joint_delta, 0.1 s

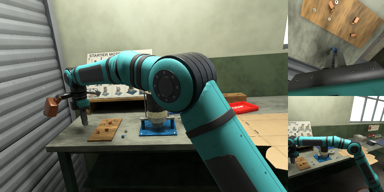R joints -23 30 67 0 83 -81, 883 349 54, 0 -1 -100, -97 -25 0, 10. Camera 61 352 385, 90 -35 -28, -38 -92 -8

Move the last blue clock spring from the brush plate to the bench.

R496513509501478514490
